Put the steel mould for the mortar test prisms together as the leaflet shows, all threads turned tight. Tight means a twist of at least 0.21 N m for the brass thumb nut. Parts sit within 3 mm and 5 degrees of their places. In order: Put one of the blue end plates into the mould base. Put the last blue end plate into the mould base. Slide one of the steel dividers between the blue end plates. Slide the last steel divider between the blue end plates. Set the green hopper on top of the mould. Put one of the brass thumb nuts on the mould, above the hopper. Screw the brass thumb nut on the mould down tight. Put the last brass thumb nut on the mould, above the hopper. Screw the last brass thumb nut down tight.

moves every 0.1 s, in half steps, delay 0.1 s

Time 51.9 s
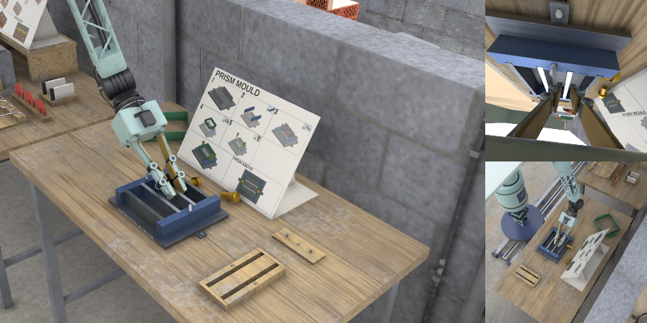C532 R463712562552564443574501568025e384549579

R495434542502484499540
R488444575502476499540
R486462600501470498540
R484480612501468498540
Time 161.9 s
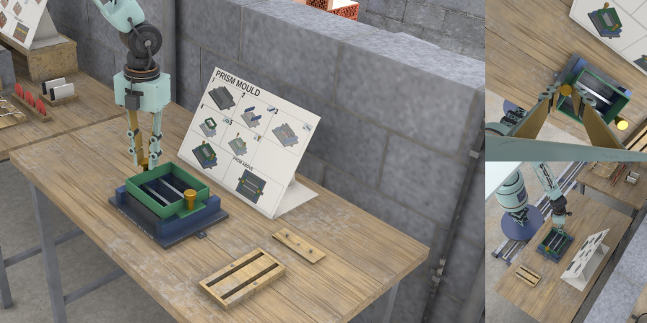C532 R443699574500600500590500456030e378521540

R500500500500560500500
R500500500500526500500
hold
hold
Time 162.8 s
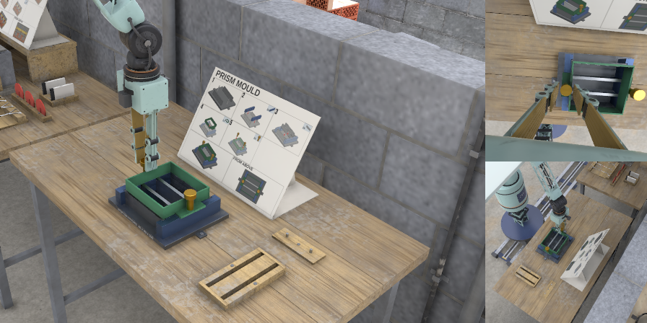C532 R443699574500600500563500422043e378521539

hold
R500500500500490500500
R500500500500460500500
R500500500500432500500
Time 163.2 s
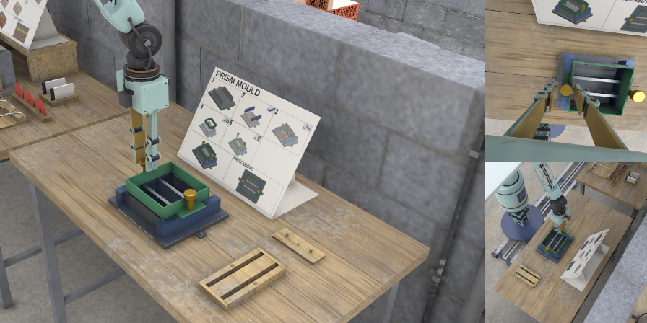C532 R443699574500600500568500426043e378521539

R500500500500418500500
R500500500500418500500
R500500500500418500500
R500500500500418500500
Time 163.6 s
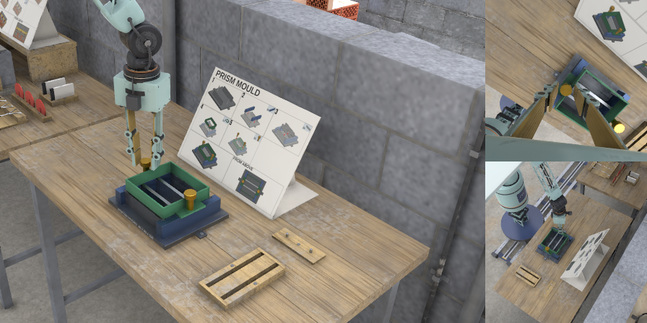C532 R443699574500600500597500476043e378521540

R502500501500418500500
R502500501500418500500
R500500500500418500500
R500500500500418500500
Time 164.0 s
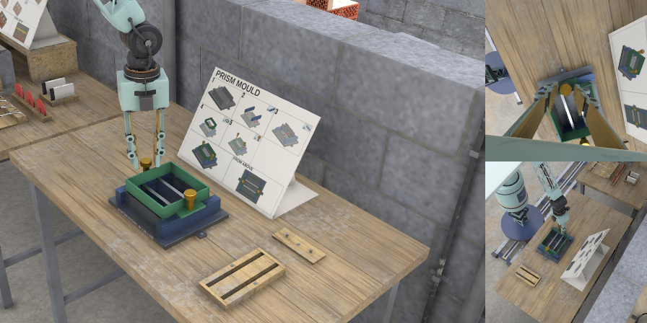C532 R443699574500600500593500537043e378521540

R500500500500420500500
R500500500500420500500
R500500500500418500500
R500500500500418500500
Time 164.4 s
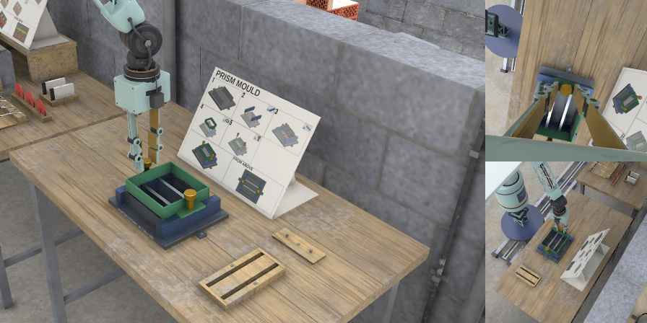C532 R443699574500600500556500583043e378521540

R500500500500418500500
R500500500500418500500
R500500500500418500500
R500500500500420500500
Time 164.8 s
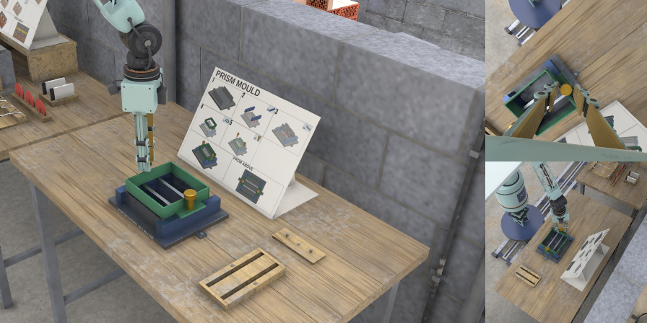C532 R443699574500600500498500600043e378521540

R500500500500420500500
R500500500500418500500
R500500500500418500500
R500500500500418500500
